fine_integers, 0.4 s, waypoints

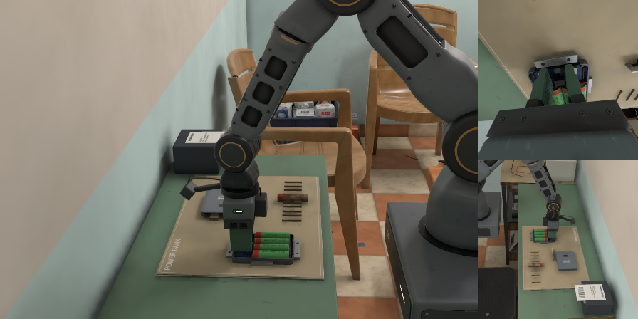R 444 -79 29, 0 0 -100, 0 -100 0, 24. Base. Camera 332 907 620, 10 -91 -40, -99 -10 -4
44360,-7902,2864,31379,-49,5,2376,0,0,0

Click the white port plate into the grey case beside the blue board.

44328,-8393,4574,31363,1045,1,872,76,0,-4
